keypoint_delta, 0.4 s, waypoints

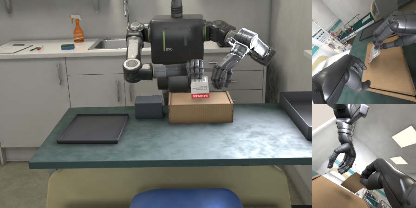R 172 460 1718, -7 42 -91, 0 -91 -42, 0, tips 15 42 124, 20 53 125, 4 53 125, -13 49 121, -28 51 110. L 259 480 1657, -6 100 -3, 88 7 47, 35, tips 15 -22 124, 21 -72 125, 4 -72 125, -13 -72 122, -28 -75 109. Base. Camera 628, -1 32 95, 100 4 0

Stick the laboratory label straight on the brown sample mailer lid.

R501520503499499501499499501t502514494i500491496m501494497r500501500l500501500 L452513506505500504497500499t500500500i500500500m500500500r500500500l500500500 B500500500
